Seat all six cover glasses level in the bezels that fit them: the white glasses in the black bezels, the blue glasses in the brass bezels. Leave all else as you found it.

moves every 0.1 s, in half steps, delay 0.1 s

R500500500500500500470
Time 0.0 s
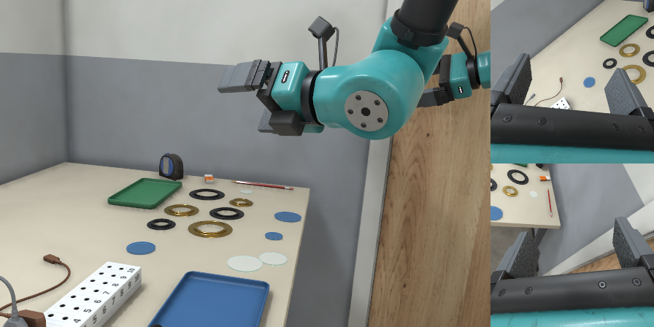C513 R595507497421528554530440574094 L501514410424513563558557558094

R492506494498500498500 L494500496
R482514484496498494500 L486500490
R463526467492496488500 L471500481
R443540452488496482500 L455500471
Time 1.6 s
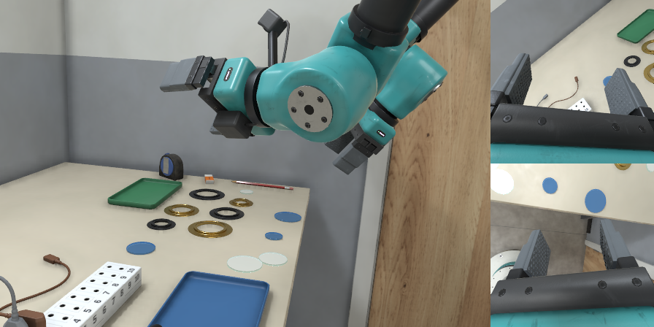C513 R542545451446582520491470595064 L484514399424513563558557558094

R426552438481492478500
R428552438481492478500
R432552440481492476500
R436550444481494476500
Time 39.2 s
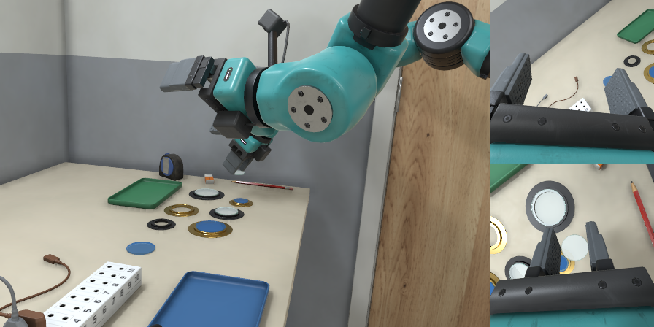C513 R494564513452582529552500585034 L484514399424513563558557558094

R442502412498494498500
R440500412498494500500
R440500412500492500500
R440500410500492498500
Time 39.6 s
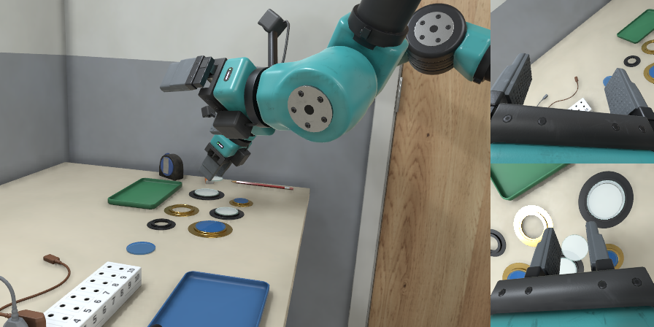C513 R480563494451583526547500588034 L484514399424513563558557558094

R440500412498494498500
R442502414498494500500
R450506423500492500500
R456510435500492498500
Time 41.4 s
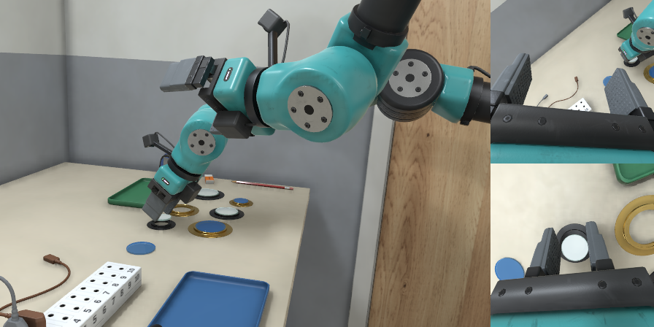C513 R459575463451585521540500592034 L484514399424513563558557558094

R498508500498500494500
R498508500
R500508500
hold
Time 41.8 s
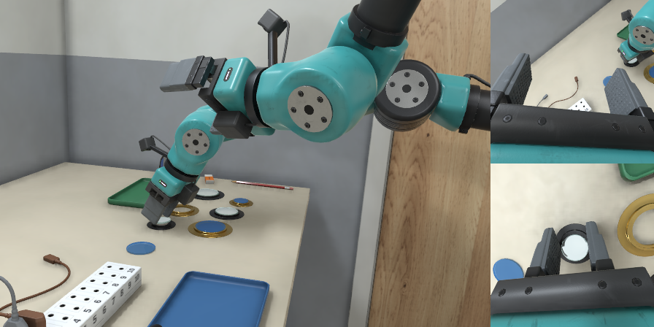C513 R459577462455587519539500592034 L484514399424513563558557558094

R498500500502500502500
R496500502502500504500
R498500502502500504512
hold
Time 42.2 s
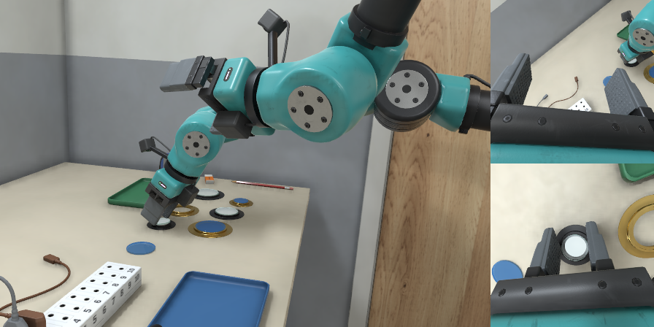C513 R459578462453586520539500592034 L484514399424513563558557558094

hold
hold
hold
hold
R498486498
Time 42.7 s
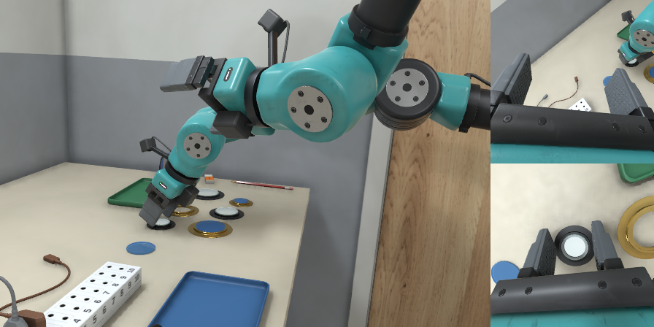C513 R459578463453586521540500592046 L484514399424513563558557558094

R498468492500500500518
R495450474500496500500
R495446452500492500500
R492464426500490500500
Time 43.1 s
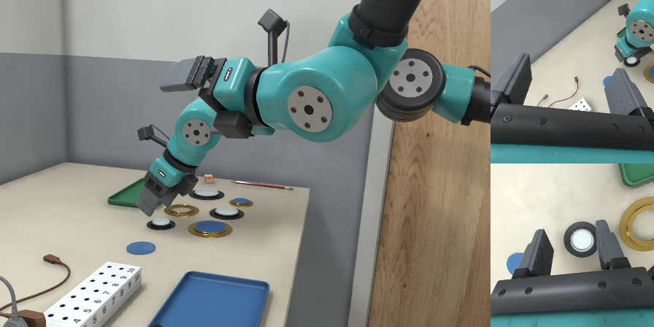C513 R458568457452586519537500593064 L484514399424513563558557558094

R490488408500488500500
R490512408500488500500
R492524422500488500500
R494532444
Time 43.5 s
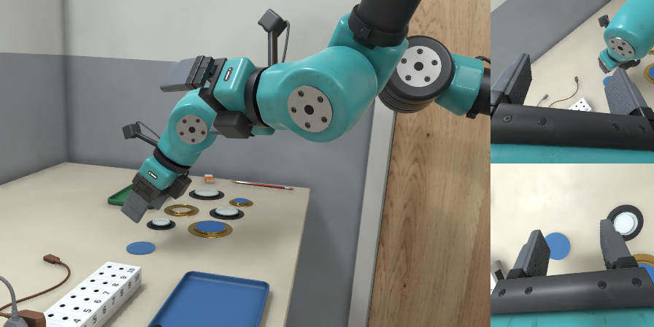C513 R456569438450586515528499596064 L484514399424513563558557558094

R497532466
R498524482
R498516492
R500508498
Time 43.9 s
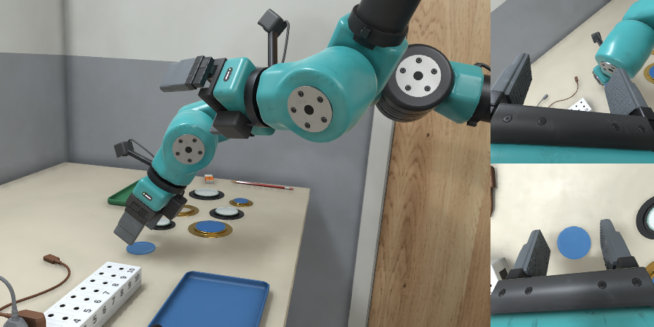C513 R455574433450586515528499596064 L484514399424513563558557558094

hold
hold
hold
hold
R498508500498498500500
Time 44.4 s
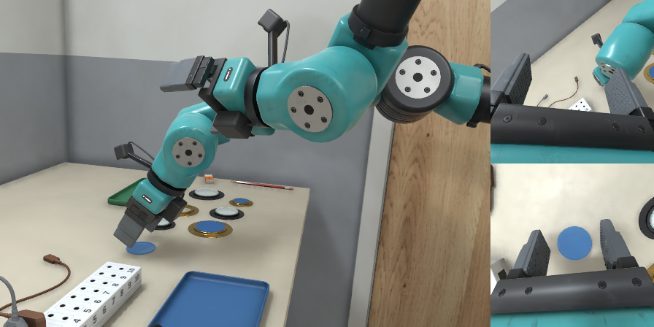C513 R455575433450586515528500596064 L484514399424513563558557558094

R496518498
R498520498
R500516498
R500512500
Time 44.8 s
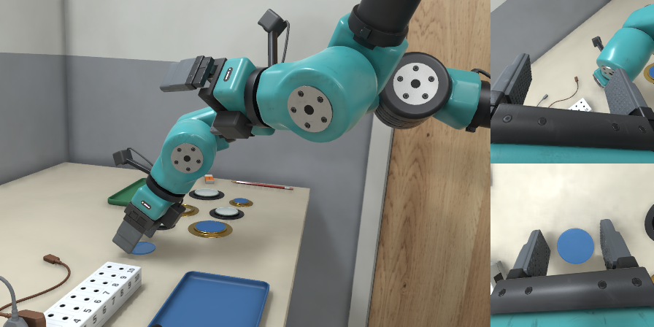C513 R455578433450586514527500596064 L484514399424513563558557558094

hold
R500502500
R500500500500500500483
hold
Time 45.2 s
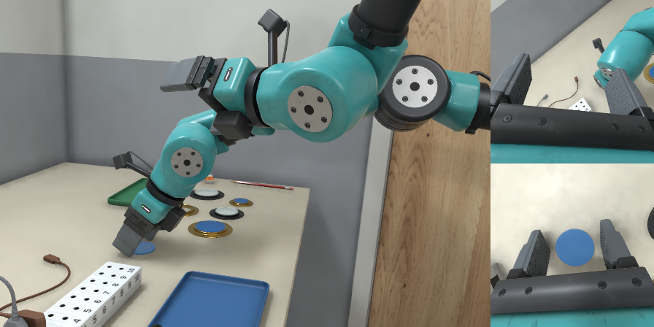C513 R455579433450586514527500596064 L484514399424513563558557558094

hold
hold
hold
hold
R500486502498502500497
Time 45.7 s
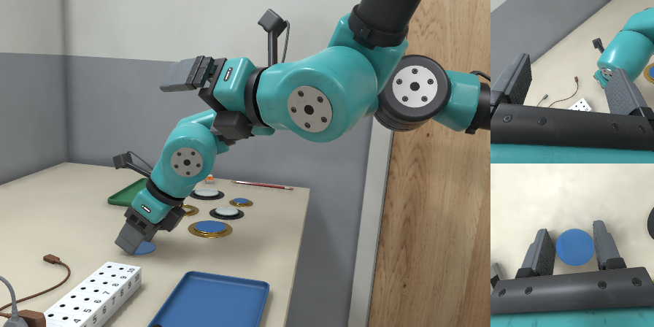C513 R455579433450586514527500596049 L484514399424513563558557558094

R500468506
R502442518
R507432534500502500500
R514446564500508500500
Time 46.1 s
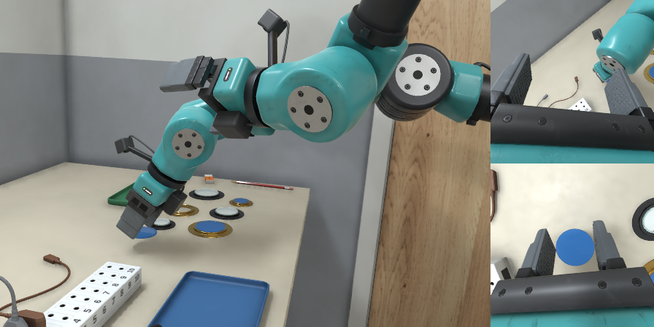C513 R455568437450586514528501596049 L484514399424513563558557558094

R518476588500512498500
R523494599500514498500
R523498599500514498500
R523500601500514498500
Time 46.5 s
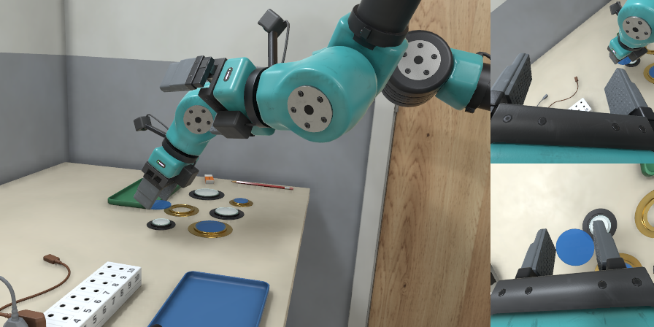C513 R460565457453586518538501593049 L484514399424513563558557558094

R521500599500514498500
R520504589498514498500
R518510580498512498500
R514520564500508498500
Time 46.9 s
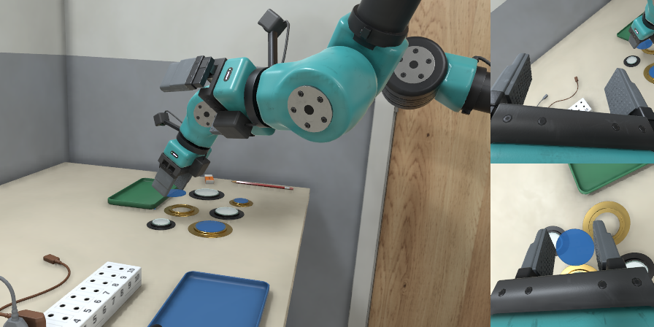C513 R465566477456587522547501588049 L484514399424513563558557558094

R509530544
R507536532500502500500
R505536520
R502526512
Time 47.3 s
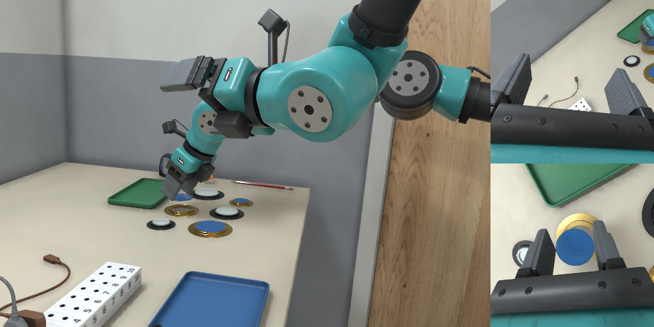C513 R466572484457587523548501588049 L484514399424513563558557558094

R502514508502502500500
R500508502
hold
R500502500
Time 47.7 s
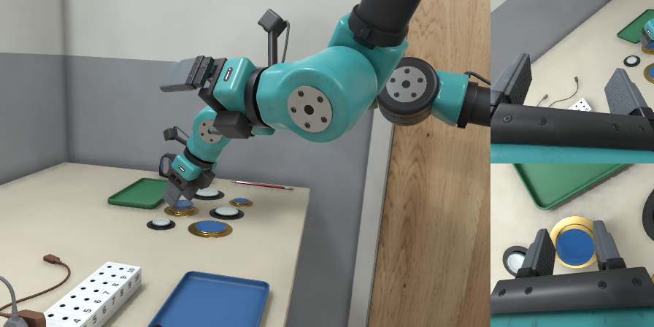C513 R466576486457587524549500587049 L484514399424513563558557558094

hold
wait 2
R500504500498500496500
R500508498496500494500
R502510498
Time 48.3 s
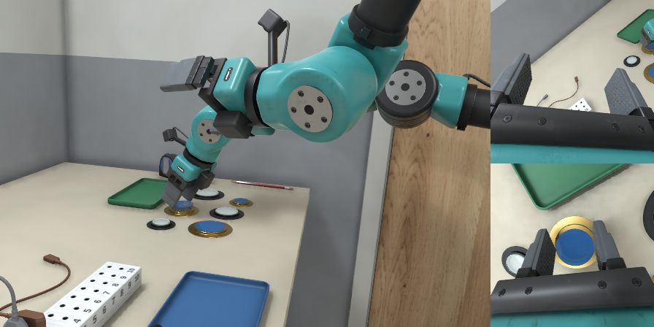C513 R466576486459588523549500587049 L484514399424513563558557558094

R500508500
hold
R498502500
R498500502502500502500
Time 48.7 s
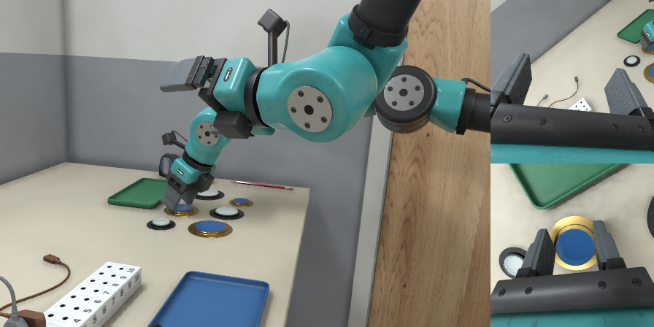C513 R466578486460589522549501587049 L484514399424513563558557558094

R498502502502500502512
hold
hold
hold
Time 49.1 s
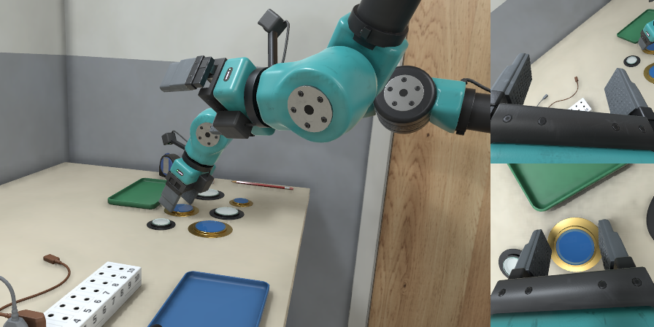C513 R466578486459588523549500587061 L484514399424513563558557558094

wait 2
R500484500
R500466500
R504442498
R510422498500500500533
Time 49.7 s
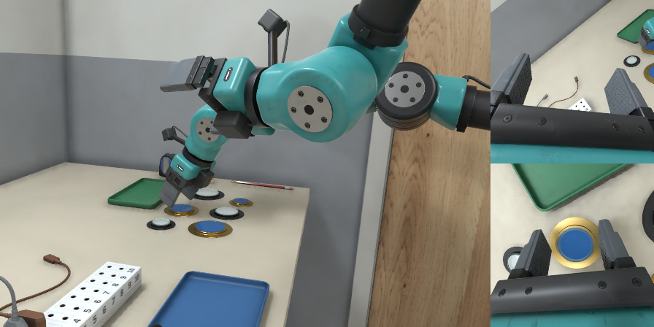C513 R466573486459588523549500587061 L484514399424513563558557558094

R520410493
R530410489
R538414487
R542422487
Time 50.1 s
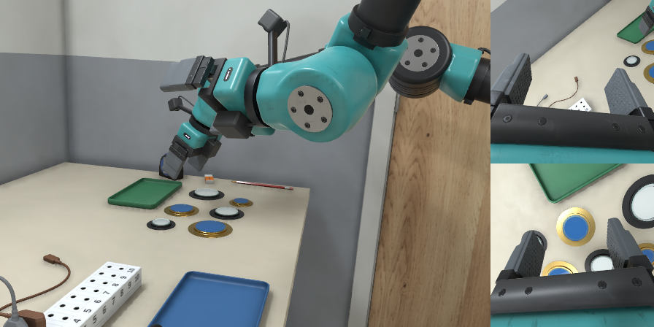C513 R471554484458588523549500587089 L484514399424513563558557558094

R534444489
R522466491
R510484496
hold
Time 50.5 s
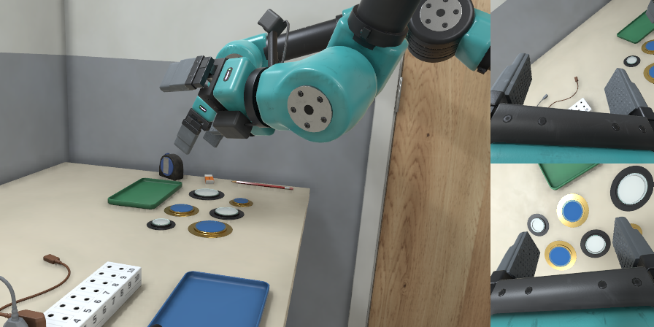C513 R478543482458588523549500587094 L484514399424513563558557558094

hold
hold
hold
hold
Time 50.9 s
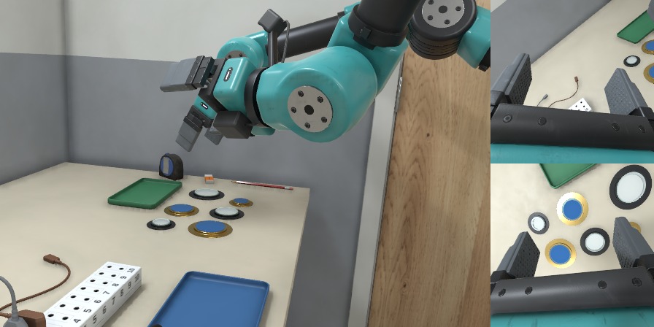C513 R478543482459588523549500587094 L484514399424513563558557558094

hold
hold
hold
hold
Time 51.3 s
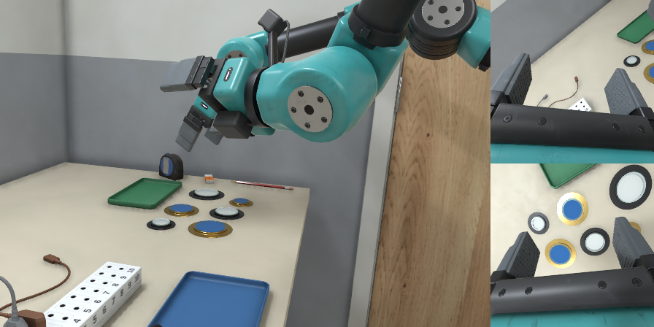C513 R478543482459588523549500587094 L484514399424513563558557558094

done
